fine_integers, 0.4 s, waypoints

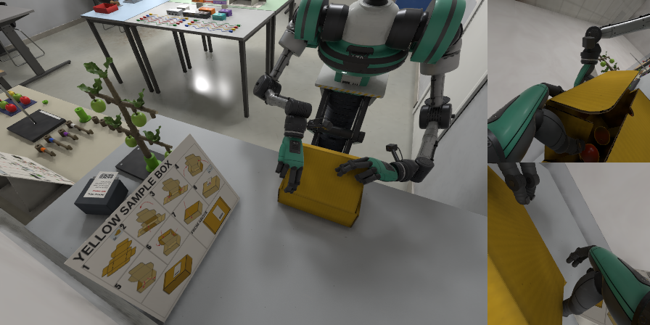R 595 -87 893, 22 -16 -96, 90 42 14, 78, tips 15 0 124, 24 93 125, 6 93 125, -10 40 66, -22 39 60. L 531 78 907, 45 -72 -53, -28 45 -85, 78, tips 15 0 124, 24 -93 126, 6 -93 125, -10 -40 66, -21 -39 59. Base. Camera 1045 14 1497, -57 -33 -75, -44 90 -6
59476,-8748,89346,15523,24059,-235,7796,1511,19,12446,2386,9307,12494,647,9324,12501,-1000,3972,6584,-2154,3937,5980,53114,7770,90694,-7053,24327,-13496,7757,1490,-23,12397,2360,-9280,12594,583,-9280,12550,-981,-4025,6609,-2115,-3915,5924,0,0,0

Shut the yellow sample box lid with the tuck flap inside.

59424,-8511,89233,15576,23997,-191,7599,1910,219,12446,2386,9291,12496,651,9337,12502,-1001,3974,6566,-2126,3939,5931,53142,7766,90857,-7037,24324,-13485,7649,1417,-185,12466,2358,-9297,12592,580,-9298,12550,-1027,-4050,6735,-2085,-3914,5919,-5,20,1
